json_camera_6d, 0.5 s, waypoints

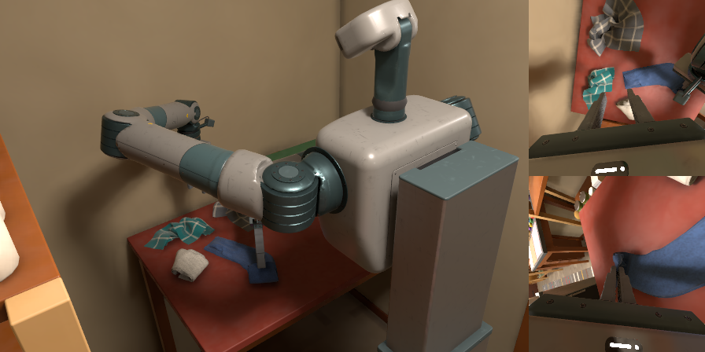R -9 264 1392, 9 98 -17, 0 17 99, 5. L -214 34 1500, 7 86 50, 83 23 -51, 49. Base. Camera 980, -7 -86 -50
{"right": {"position": [-0.009, 0.264, 1.392], "rotation": [-0.996, 0.088, -0.011, 0.004, 0.172, 0.985], "gripper": 0.005}, "left": {"position": [-0.214, 0.034, 1.500], "rotation": [0.555, -0.451, 0.699, 0.829, 0.230, -0.510], "gripper": 0.049}, "base": [0.000, 0.000, 0.000]}

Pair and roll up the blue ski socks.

{"right": {"position": [-0.008, 0.267, 1.419], "rotation": [-0.996, 0.087, -0.013, 0.023, 0.402, 0.915], "gripper": 0.015}, "left": {"position": [-0.215, 0.034, 1.500], "rotation": [0.559, -0.449, 0.697, 0.826, 0.232, -0.513], "gripper": 0.049}, "base": [0.000, -0.001, 0.000]}
